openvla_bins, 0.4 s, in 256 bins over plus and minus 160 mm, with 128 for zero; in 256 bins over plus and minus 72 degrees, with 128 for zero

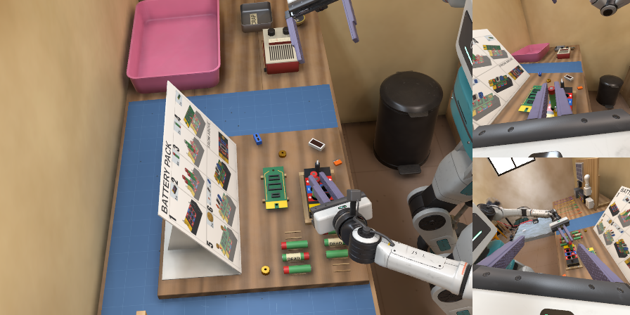R 217 -264 1415, 17 94 -30, -86 29 41, 128. L 198 55 1437, -26 -49 83, 95 -28 13, 17. Base. Camera 1266, -9 -66 -75

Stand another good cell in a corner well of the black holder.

128 128 128 128 128 128 255 128 130 130 128 129 129 0 128 128 128
